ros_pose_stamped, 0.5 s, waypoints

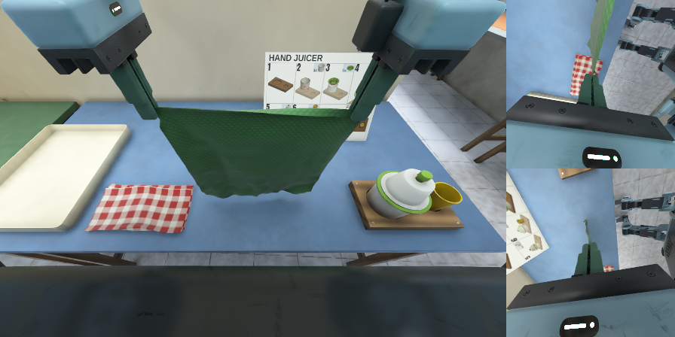R 404 -155 346, -1 0 -100, -100 0 1, 2. L 403 152 348, 0 0 -100, -100 -1 0, 2. Base. Head 0 54. Camera 189 0 495, 59 0 -81, 0 -100 0
right_pose: {position: {x: 0.4039, y: -0.1554, z: 0.3464}, orientation: {x: 0.705, y: -0.709, z: -0.005, w: 0.003}}
right_gripper: {position: 0.0022}
left_pose: {position: {x: 0.4030, y: 0.1523, z: 0.3483}, orientation: {x: 0.709, y: -0.705, z: 0.003, w: 0.000}}
left_gripper: {position: 0.0015}
base: {forward: 0.0000, left: 0.0000, turn_left: 0.000}
head: {pan: 0.001, tilt: 0.942}

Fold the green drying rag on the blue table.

right_pose: {position: {x: 0.4043, y: -0.1559, z: 0.3461}, orientation: {x: 0.704, y: -0.710, z: -0.003, w: 0.004}}
right_gripper: {position: 0.0001}
left_pose: {position: {x: 0.4033, y: 0.1527, z: 0.3484}, orientation: {x: 0.709, y: -0.705, z: 0.002, w: -0.001}}
left_gripper: {position: 0.0000}
base: {forward: 0.0000, left: 0.0002, turn_left: 0.000}
head: {pan: -0.001, tilt: 0.941}
